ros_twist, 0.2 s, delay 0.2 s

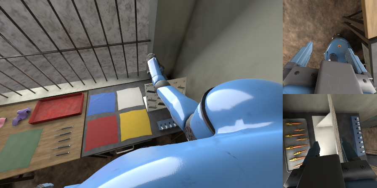R 591 -490 1124, -42 -46 -78, -91 17 38, 61. L 180 550 973, 0 0 -100, 71 -71 0, 94. Base. Head -25 54. Camera 96 -30 1750, 53 -24 -81, -41 -91 0

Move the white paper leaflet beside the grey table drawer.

right_twist: {linear: {x: -0.046, y: -0.036, z: -0.059}, angular: {x: 0.05, y: 0.21, z: -0.01}}
right_gripper: {position: 0.061}
left_twist: {linear: {x: 0.000, y: 0.000, z: 0.000}, angular: {x: 0.00, y: 0.00, z: 0.00}}
left_gripper: {position: 0.094}
cmd_vel: {linear: {x: 0.000, y: 0.000}, angular: {z: 0.00}}
head: {pan: 0.00, tilt: 0.00}
